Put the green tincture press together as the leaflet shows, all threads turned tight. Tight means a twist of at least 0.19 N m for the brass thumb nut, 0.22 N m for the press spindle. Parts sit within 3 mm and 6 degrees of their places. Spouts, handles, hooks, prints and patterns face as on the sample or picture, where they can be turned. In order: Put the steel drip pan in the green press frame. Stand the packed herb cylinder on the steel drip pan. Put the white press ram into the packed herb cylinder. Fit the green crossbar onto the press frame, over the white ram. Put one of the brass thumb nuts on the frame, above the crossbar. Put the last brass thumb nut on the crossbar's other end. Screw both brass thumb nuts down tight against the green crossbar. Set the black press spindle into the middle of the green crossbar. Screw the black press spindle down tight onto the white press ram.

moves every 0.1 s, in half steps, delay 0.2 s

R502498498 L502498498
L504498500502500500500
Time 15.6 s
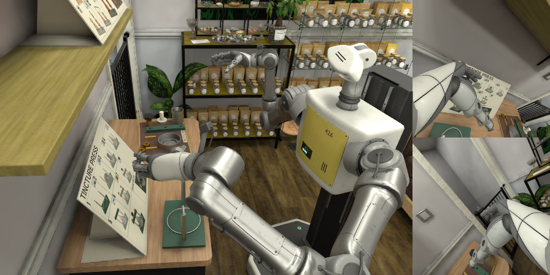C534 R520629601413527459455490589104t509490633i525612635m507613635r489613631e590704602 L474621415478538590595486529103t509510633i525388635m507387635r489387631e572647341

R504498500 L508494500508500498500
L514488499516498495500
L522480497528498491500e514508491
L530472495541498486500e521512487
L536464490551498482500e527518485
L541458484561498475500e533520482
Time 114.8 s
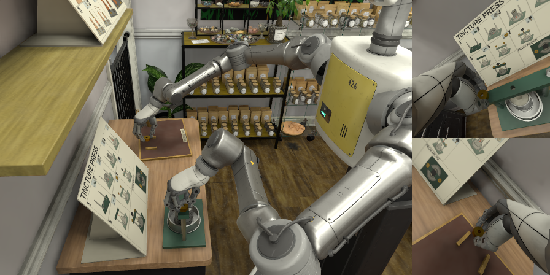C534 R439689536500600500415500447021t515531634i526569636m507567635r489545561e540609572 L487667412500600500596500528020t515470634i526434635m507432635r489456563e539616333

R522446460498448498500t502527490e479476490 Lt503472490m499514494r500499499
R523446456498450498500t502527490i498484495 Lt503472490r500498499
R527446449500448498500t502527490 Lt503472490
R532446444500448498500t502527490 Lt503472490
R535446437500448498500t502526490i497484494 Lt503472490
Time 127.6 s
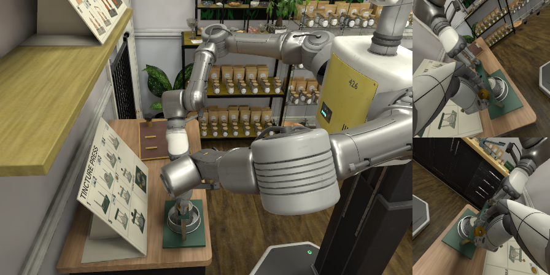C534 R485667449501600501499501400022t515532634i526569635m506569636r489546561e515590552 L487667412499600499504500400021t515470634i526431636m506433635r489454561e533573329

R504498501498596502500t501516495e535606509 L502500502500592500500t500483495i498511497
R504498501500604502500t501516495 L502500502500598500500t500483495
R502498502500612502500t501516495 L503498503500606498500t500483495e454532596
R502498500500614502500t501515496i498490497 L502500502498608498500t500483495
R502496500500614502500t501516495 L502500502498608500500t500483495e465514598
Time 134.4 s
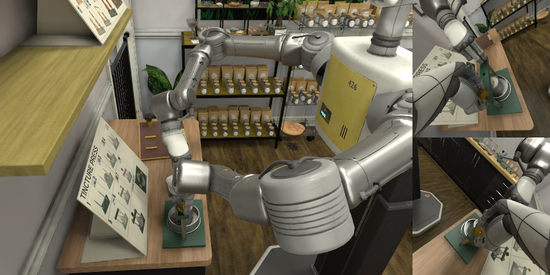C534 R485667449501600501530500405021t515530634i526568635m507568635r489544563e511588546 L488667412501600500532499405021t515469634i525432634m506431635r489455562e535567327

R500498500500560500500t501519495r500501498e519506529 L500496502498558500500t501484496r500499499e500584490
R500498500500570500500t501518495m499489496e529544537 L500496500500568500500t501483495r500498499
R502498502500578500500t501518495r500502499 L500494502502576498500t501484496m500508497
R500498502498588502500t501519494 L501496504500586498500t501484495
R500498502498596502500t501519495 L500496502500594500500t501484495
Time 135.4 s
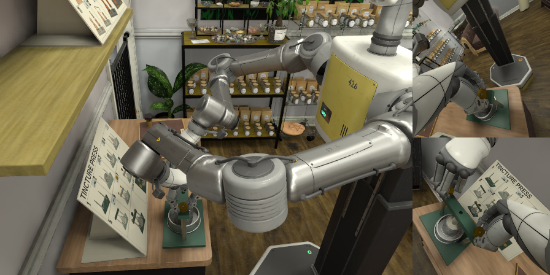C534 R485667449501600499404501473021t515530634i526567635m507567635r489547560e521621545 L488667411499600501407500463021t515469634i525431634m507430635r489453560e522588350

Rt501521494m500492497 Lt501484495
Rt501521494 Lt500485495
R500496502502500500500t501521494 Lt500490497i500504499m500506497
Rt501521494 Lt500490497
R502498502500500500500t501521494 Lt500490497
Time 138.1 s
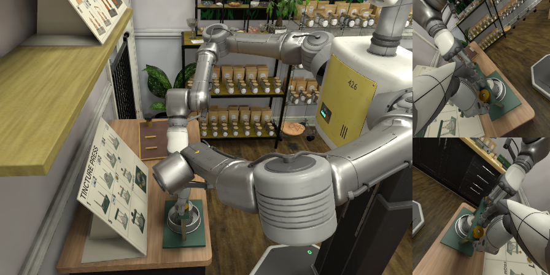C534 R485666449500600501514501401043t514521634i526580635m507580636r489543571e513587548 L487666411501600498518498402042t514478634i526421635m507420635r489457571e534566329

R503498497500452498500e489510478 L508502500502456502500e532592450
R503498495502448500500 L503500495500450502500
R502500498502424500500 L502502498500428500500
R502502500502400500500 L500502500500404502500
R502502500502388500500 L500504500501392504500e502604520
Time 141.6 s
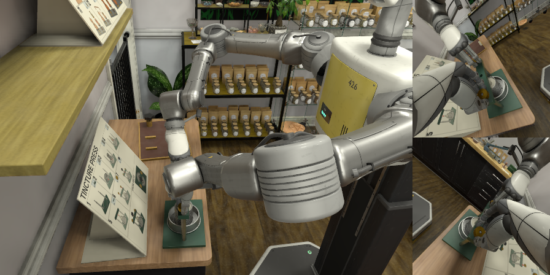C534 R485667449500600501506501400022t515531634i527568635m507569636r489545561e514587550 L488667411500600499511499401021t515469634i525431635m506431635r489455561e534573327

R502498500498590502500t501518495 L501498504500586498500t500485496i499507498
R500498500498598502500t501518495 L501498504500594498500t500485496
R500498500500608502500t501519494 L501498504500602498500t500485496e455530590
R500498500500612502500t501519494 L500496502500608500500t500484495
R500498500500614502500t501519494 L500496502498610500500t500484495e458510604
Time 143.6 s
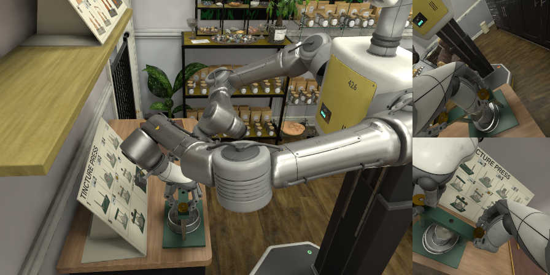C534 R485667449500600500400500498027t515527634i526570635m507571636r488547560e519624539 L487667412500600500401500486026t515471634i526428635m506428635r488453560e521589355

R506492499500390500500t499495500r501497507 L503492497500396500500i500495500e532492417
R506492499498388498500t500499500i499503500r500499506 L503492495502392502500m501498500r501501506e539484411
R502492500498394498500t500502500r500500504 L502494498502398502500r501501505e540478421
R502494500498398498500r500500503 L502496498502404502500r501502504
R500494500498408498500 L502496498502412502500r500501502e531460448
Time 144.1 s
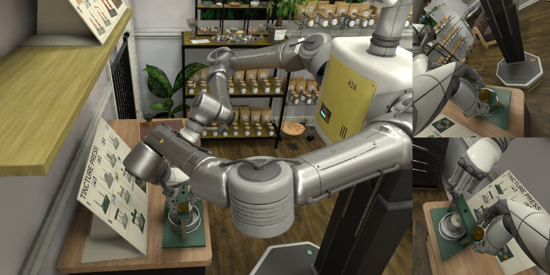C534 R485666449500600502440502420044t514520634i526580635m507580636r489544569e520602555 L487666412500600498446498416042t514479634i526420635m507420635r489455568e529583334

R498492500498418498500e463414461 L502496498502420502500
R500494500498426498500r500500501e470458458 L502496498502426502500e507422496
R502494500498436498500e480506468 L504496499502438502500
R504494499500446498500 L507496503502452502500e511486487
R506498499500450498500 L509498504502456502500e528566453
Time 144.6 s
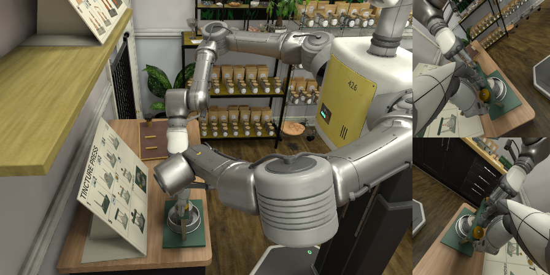C534 R485666449500600500515501401043t514521634i525580635m507580636r489544571e513586548 L487666411501600499520498402043t514479634i526420635m507420635r489457571e534566328

R505498495500452500500e484524465 L506500499502456502500e531594448
R503498495502448500500 L503502495500450502500
R502502500502424500500 L504504499498426500500
R502500500500398500500e462520402 L500500502500402502500
R504502499502388500500 L500502500501392504500
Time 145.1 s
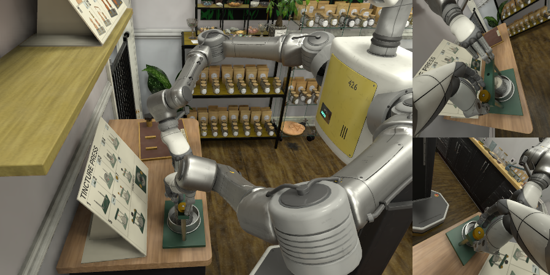C534 R485665449500600500562500421043t514521634i525580635m507580636r489544571e508592537 L488666411501600499562498422043t514479634i526420635m507420635r489457571e542588318

R502502500502384500500e466498387 L500502500500390502500e480582550
R502502500502386500500e474488393 L502502502498390502500
R502500500502396502500 L502504502497400503500
R502500502504438501500 L502500502497442503500
R502498502504480501500 L504500501496482501500
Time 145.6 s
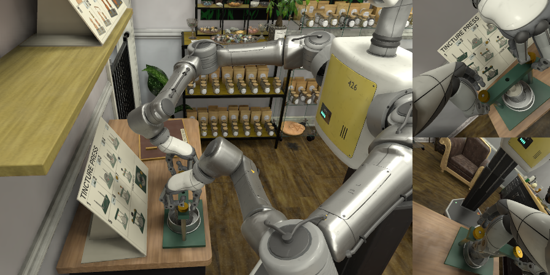C534 R485667449500600499599500514043t514521634i525580635m507580636r489544571e500592513 L487667411501600501599499511043t514479634i526420635m507420635r489457571e538610330

L502498502
L502498502
Rt500502500i500498500m500497500 Lt500498500i500502500m500502500
Rt501505500i500495500m500494500 Lt501495500i500505500m500506500
Rt501508500i500492500m500491500 Lt501492500i500509500m500509500
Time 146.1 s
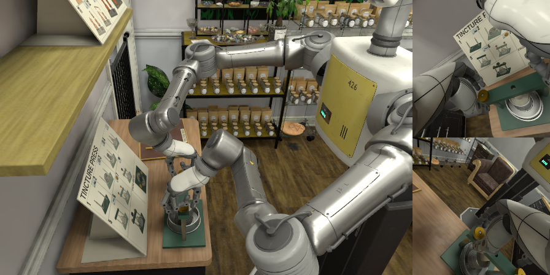C534 R485667449500600500595500532043t514521634i525580635m507580636r489544571e500592510 L487667411500600500596500527043t514479634i526420635m507420635r489457571e537611333

R502498500500502500500t502510500i500490500m500489499 L502498502500502500500t502490500i500511500m500510500
Rt502510500i500489500m500494499 Lt502490500i500511500m500511500
Rt501506500i500495500m500499500 Lt500502500i500505500m500505500
R502500502498512500500t500501499i500500499m500498499 L502498500500510500500t500499500i499501500m500501500
R502500502498552500500t501508497i499497498m500494498r500500498e505500530 L500500500500550500500t501491498i499503499m499504498r500500499e516470460
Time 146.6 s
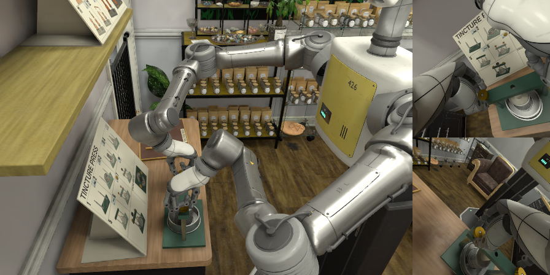C534 R485667449500600501595500531024t515530635i526569636m507571636r489544571e500592510 L487667412500600500596500526023t515471635i526432636m507431636r489457571e537611333

R504500501500592500500t501514496i499494498m500491497r500500497 L502500502500588500500t502483496i498506498m499506497r500500497
R504498501500610500500t502518495i499491498m499491497r500500497e518502582 L504498501500604500500t502479494i499509497m499508496e532436431
R502498502500612500500t501518495r500500497 L502496500502608500500t502481494r500500497
R500498502498614500500t502519495m499492497r500500497e533492599 L502498500502610498500t502480494i499510497m500509496r500500497
R502498502496608501500t502519495m500491497r500500497 L500498502502604500500t502480495m500509497r500500497
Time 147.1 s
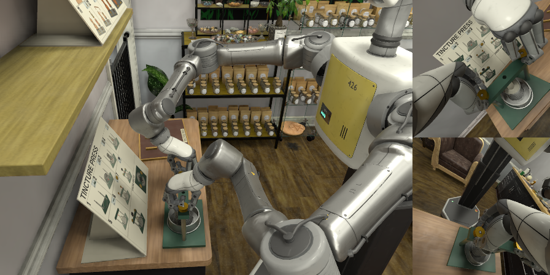C534 R485667449499600501593501463022t515531634i526568635m507569635r489544569e504591528 L487667412500600498592499462021t515470634i526433635m506432635r489457568e542598319

R503498503496582499500t501518495i498491498r500500497 L500496502504576499500t501481495r500500497
R502498502498556498500t501518495r500501497e517484539 L500496500504552499500t502480494i498508497r500499497
R502498500498546500500t501518494i498491497r500501497 L500496500502544500500t502480494r500499497
R502498502498544502500t501518495r500501497e511476520 L500496498500540500500t502480495r500499497e464408559
R502498502500546502500t501518495 L496496499498540500500t501480494r500499498e473460543
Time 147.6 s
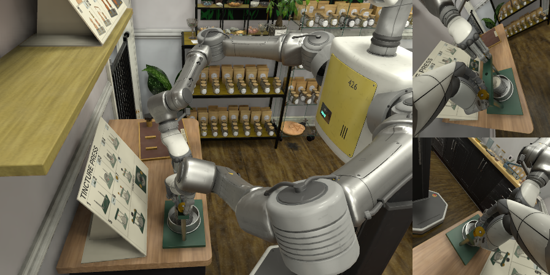C534 R485667449501600501540500408022t515531634i526568636m507569635r489544564e510586544 L488667412500600500541500409021t515471634i526434635m506433635r489456564e536572324

R502500502500554500500t501518494r500501498 L496496501498552500500t501481494i499509497e491544506
R504500499500564500500t501517495e527536539 L500496502500564500500t501481494i498511497r500498499e501592494
R504500499500572500500t501517495r500502499e542598548 L500496502502570500500t501481494
R504500501498584502500t501518495e547624537 L500496502500580500500t501481494
R504498501498596502500t501518495 L501496504500592500500t501481495
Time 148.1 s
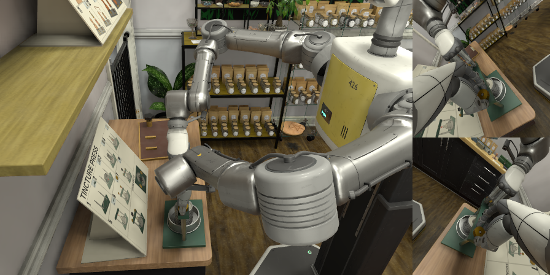C534 R485667449501600501495501400022t515531634i526569635m507569636r489546561e514586550 L487667412499600499499499400021t515470634i526432635m506433635r489455561e534576327

R502500502500606502500t501518495 L501496504500602498500t501482495
R502500500500612502500t501518494 L500496502500608498500t501481495e454524596
R502498500500614502500t501518494 L500496502498608500500t501481494
R502498500500614502500t501518495e479572408 L501494504498610500500t501481494e464506602
R502498500502586502500t501518495 L503494503498582498500t501482494
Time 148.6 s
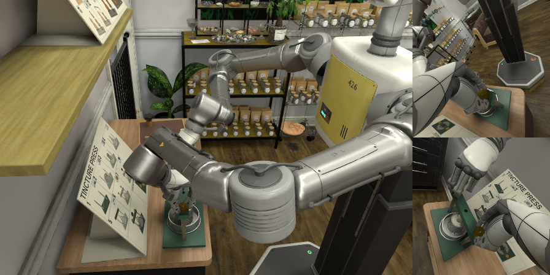C534 R485667449501600500418501443022t515531634i526569635m507569636r489547560e522615551 L488667412499600501422500437021t515470634i526432636m506432635r489453560e525588343

R502498500505538503500t501518495 L503494503498536498500t501482495
Rt501518495 Lt500482495
Rt501518495 Lt500482495
R502498502500500500500t501518495 L502498502t500482495
Rt501518495 Lt500482495
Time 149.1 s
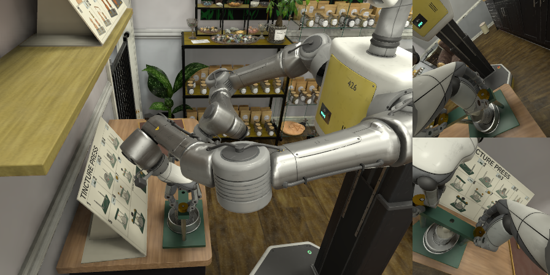C534 R485667449500600500400500500022t515531634i526568635m507569635r489547560e520626537 L488667412500600500401500489021t515469634i526432636m506432636r489453560e520589356

Rt501518495 Lt500482495
Rt501518495 Lt500482495
Rt501518495 Lt500482495
Rt501518495 L502498500t500482495
Rt501518495 Lt500482495
Rt501518495 Lt500482495
Rt501518495 Lt500482495
Rt500512497i499494499m500494498 L502498502t500488497i499508498m500506498
Rt500503500i500499500m500499500 L503496503t500497499i500502499m500502499
Rt500499500i500501500m500501500 L503494503t500501500i500499500m500499500
R502498500500498500500
Ri500501500m500501500 L502496502500498502500i499499500m500499500
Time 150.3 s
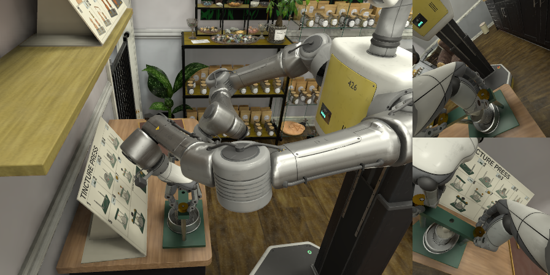C534 R485667449500600500400500500024t515530635i526569636m507569636r489547560e520627537 L488667412500600500401500489023t515471634i527431636m506431636r489453560e520589356

Rt500499500i500501500m500501500 Lt500501500m500499500
R502498500500486500500t500497500i500504500m500504500 L502498500500486500500t499503500i499497500m500496500
R502496500500444500500t499493500i500508500m500508500r500498504 L502496500500446500500t499507499i500492499m500492499r500502504
R502494500500406500500t499492500i500509500m500509500r500497507 L502494500500410500500t499509500i499488499m500490500r500501506e525496431
R504492499500390500500t499495500r500497507 L502492500502396500500t499505500i500492500m500493500r500501506
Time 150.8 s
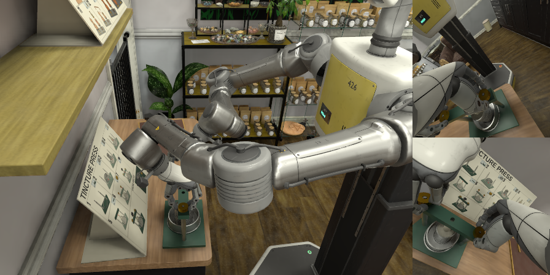C534 R485667449500600500402500480032t515526634i526574635m507574636r489547561e521623542 L487667412500600500404499470031t515474634i526426636m506427636r489454561e522589352

R504492499498388500500r500499506e499402560 L502492498502394500500i500497500r500501506e540484413
R502492500498390498500r500499504e485392534 L501494496502396502500i500501500r500501505e541474419
R500492502498396498500r500500503e473388506 L501494496502400502500t500499500r500501504
R500492500496408499500r500500502e462394478 L503496497502410502500i500501500
R498492500498418498500e461414462 L502498498500420502500
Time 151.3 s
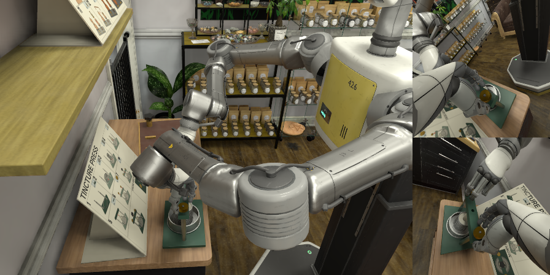C534 R486666449500600502466502406043t514521634i526580635m507580636r489543570e519597555 L487666412500600499471499404043t514479634i525419635m506420636r489456570e532582330

R498492500500424498500e468458456 L502498498500426502500e507424496
R502494498498436498500e480510466 L502496500502438502500
R503496497498444498500 L507496503504450501500e516504478
R504498499500448498500 L509498504502454502500e530578452
R503496495502450500500 L505500497500454502500e531596456
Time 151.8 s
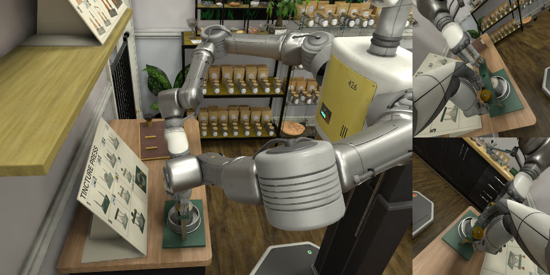C534 R485666450500600500532500405043t514521634i526580635m507580636r489544571e512589547 L487665412501600499534499406042t514479634i526420635m506420636r489456571e536569325

R503498495502436500500 L503502495500440502500
R502500498502410500500 L504504499500414502500
R502502500502392500500 L502502500500396502500e512610508
R502502500502388500500 L500502500500392502500
R502502500502386500500e469494390 L500502502498390502500e472576560
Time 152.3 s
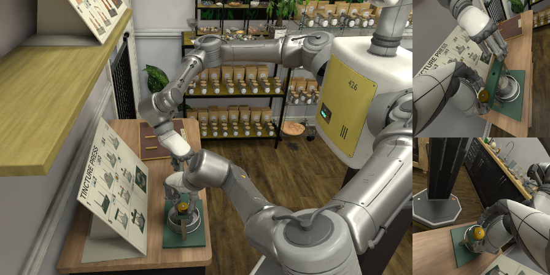C534 R485666449500600500587500451043t514521634i526580635m507580636r489544571e505593530 L487666412502600500586498449042t514479634i526420635m506420636r489456571e543597318

R504502499502386500500 L503502503498392502500e460560579
R502500500502412502500 L505502503497416503500e462530568
R502498500502458502500 L504500501496460501500
hold
L502500502
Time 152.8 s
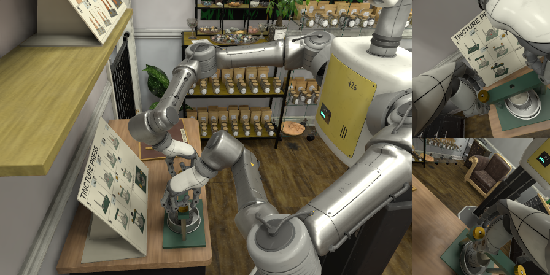C534 R485667449500600499595500531043t514521634i526580635m507580636r489544571e500592511 L487667412500600501596500527042t514479634i526420635m506420636r489456571e536609332

hold
Rt501504500i500496500m500495500 Lt501497500i500503500m500504500
Rt501508500i500493500m500492500 Lt501493500i500507500m500508500
Rt502511500i500490500m500489499 Lt502490500i500510500m500510500
Rt502511500i500489500m500489499 L502498502500502500500t502489500i500511500m500511500
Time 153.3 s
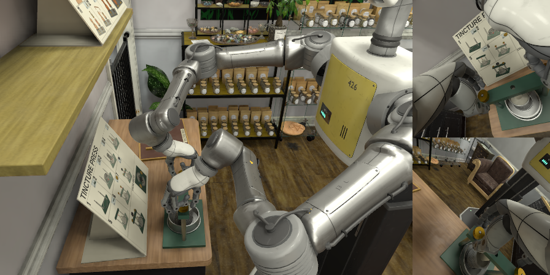C534 R485667449500600500595500531036t514524634i526577635m507576636r489544571e500592510 L487667412501600500596499527036t514476634i526423635m506424636r489456571e536609333

R502498502500502500500t501507500i500495500m500494500 Lt502490500m500506499
Rt500499500i500494500m501500500 Lt500502500i500505500m500501500
R502500500500526500500t501508498i499497499m500497499 L502498500498524500500t500496498i500502499m500504498
R502500500502570500500t502515496i498494498m500494497r500500497 L502500500498568500500t501488496i499505498m500507497r500500498e522464450
R502498502502600500500t502521494i498492497m499490496e513504569 L502500502500596502500t502480494i498507497m500510496r500500497
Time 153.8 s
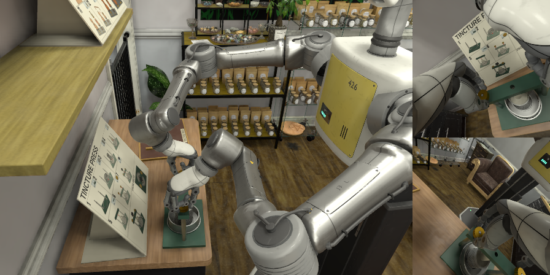C534 R485667449500600500597500523025t515529635i526569636m507570636r489544571e500592512 L487667412501600499598500519024t515472635i526432636m506431636r489456571e537608331

R502498502500612500500t502520494i498491497r500500497 L502498502502606502500t502480495i498508498r500500497
R500498502498614500500t502521494i499490497m499490496r500500497e525494593 L504498501502608500500t502480495i499507498r500500497
R500498502498614500500t502520494r500500497 L504498501502610500500t502481495r500500497
R500498502498596500500t502520494r500500497e519496555 L502498500502594500500t502481495r500500497e479390509
R503496503496564501500t502520494m500491497r500501497 L500496500504560499500t501481495r500500497
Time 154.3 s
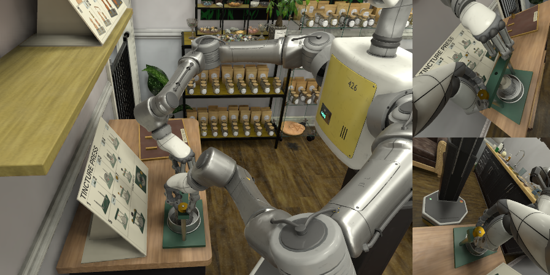C534 R485667449500600502571501429022t515530634i526569636m506568635r489544566e506591535 L488667412500600498570499429021t515470634i526433635m506432635r489456567e542589318

R503496503496542501500t502520494r500501497 L500496500502536500500t501481495r500499497
R502496502498534500500t502520494i498489497r500501497 L502498502500532500500t502481495r500499497
R502498502498532500500t502520494r500501497e508486519 L502498502500532500500t501481495r500499497
R502498502500532502500t502520494 L500498500500530500500t501481495r500499498e463408572
R502496502500532502500t502520494r500501498 L498498498498528500500t501481494e472446556
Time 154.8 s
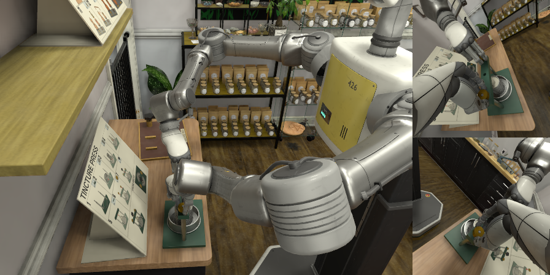C534 R485667449501600500532500405021t515531634i527569636m506568635r489545562e511588545 L488667412499600500534500406021t515470634i526432635m507432635r489455562e535568326

R502498502500542500500t502520494r500501499 L498498500496538501500t501482494i498508497r500499499e491528506
R502500502500558500500t502519494e519514529 L502498502498556500500t501482495i498510497
R504498499500566500500t501519494i497488496 L502498500502566498500t501482494i498509497
R504498501500576502500t501519494e532570534 L502498502500574498500t501482494e483580516
R504498501500588502500t501519494 L502498502500586498500t501482495
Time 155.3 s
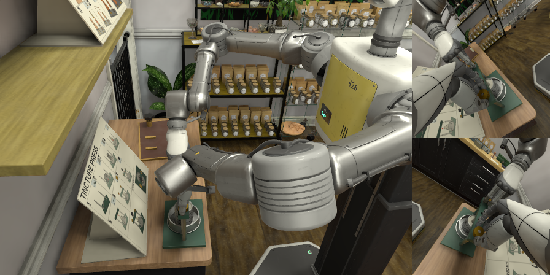C534 R485667449502600501486501401022t515531634i527569636m506568635r489546560e515588552 L487667411498600500491500400021t515469634i526432635m507432635r489454560e533574329

R502498502498598502500t502520494 L502498502500594498500t501482495e464550566
R502498502498606502500t501520494 L502498502500600498500t501482495
R502498500500612502500t501520494 L502498500498608500500t501482495e453526601
R502498500502614502500t501520494 L502498500498610500500t501482495
R502496500502604502500t501520494i498489497 L502496500496598499500t501482495e469510591
